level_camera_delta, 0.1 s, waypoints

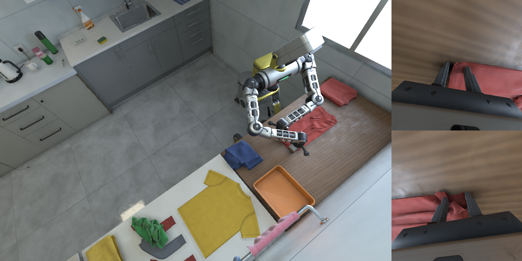R 525 1328 564, 8 99 6, -83 10 -55, 40. L 444 1328 675, 11 99 5, 82 -12 55, 35. Base. Camera 1345, -12 86 50, 99 14 0

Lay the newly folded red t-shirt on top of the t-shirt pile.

R500503500500500501494 L502504500500501500496 B500500500
